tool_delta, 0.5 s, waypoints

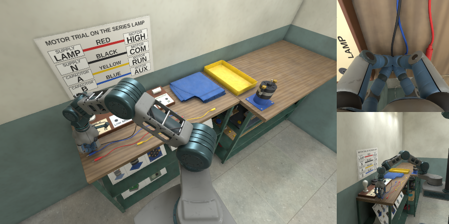R -391 727 413, -11 99 -5, -32 -9 -94, 4, tips 0 -10 155, 9 0 155, 0 12 157, -14 0 157. Base. Camera 749, 0 74 67, 100 0 0

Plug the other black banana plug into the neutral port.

R500499473510511487496t500507496i486500492m500482489r517500490 B500500500
